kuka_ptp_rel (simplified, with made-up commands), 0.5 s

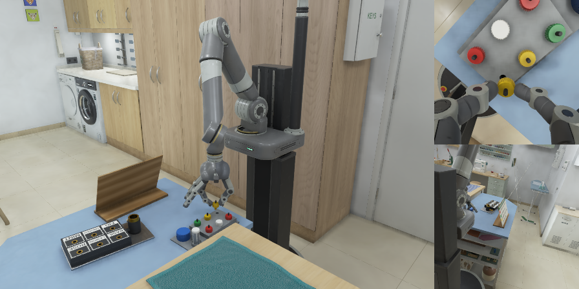R joints 10 27 33 136 -42 29 87, 406 128 79, 1 0 -100, 74 -68 0, 20, tips 0 -24 176, 30 113 167, 0 20 178, -30 113 167. Torso joints 780. Base. Camera 1181 979 737, -64 -69 -34, -73 68 -1

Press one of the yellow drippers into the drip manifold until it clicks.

PTP_REL {A1 7.45, A2 4.66, A3 2.63, A4 -15.16, A5 0.31, A6 13.60, A7 -16.47}
GRIP(5.5)
SET_index({index_x 0.0, index_y -9.9, index_z 5.8})
SET_ring({ring_x 0.0, ring_y -9.9, ring_z 5.8})
